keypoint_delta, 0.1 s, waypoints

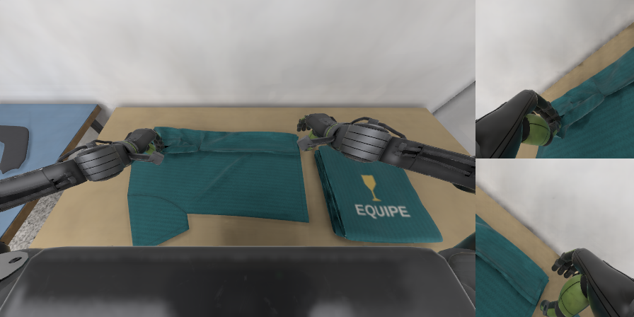R 218 407 341, -1 97 25, -8 -25 97, 55, tips 15 12 124, 21 82 125, 4 82 125, -12 83 122, -28 85 109. L -272 449 323, 0 97 25, 0 25 -97, 0, tips 17 -48 121, 20 -58 126, 5 -52 124, -12 -48 122, -28 -51 110. Base. Head 0 57. Camera 547, 0 84 54, 100 0 0

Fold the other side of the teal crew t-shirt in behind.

R500500500499498503500501495t500501500i500500500m500499500r500500500l500500500 L506475517500499510500497510t504472483i499525488m500508496r500499500l500498500 B500500499 E496500
